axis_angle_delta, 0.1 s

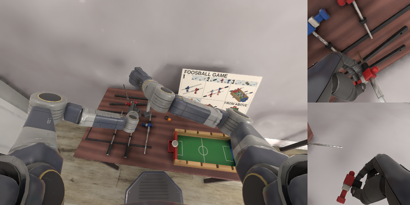R 548 59 326, 88 -12 -46, 25 94 24, 6, tips 15 31 124, 16 60 125, 6 44 67, -9 40 60, -20 38 55. L 561 134 92, 100 1 -3, 3 -7 100, 8, tips 15 -35 123, 24 -59 125, 6 -57 124, -10 -41 59, -20 -38 54. Base. Head 0 53. Camera 109 0 701, 60 0 -80, 0 -100 0

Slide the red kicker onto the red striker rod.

right position: 0.1 0.7 0.1; rotation: -0.49 -0.23 0.84 2.1; gripper: 0.0; thumb: 0.1 0.8 -0.2; index: 0.1 -0.8 -0.2; middle: 0.0 0.0 0.0; ring: 0.0 0.0 0.0; little: 0.1 0.0 0.0
left position: 0.0 0.0 0.0; gripper: 0.0; thumb: 0.3 -2.2 -0.9; index: -0.3 1.3 -0.5; middle: -0.1 1.0 -0.5; ring: 0.0 0.1 0.0; little: 0.1 -0.1 0.0
base: 0.0 0.0 0.0
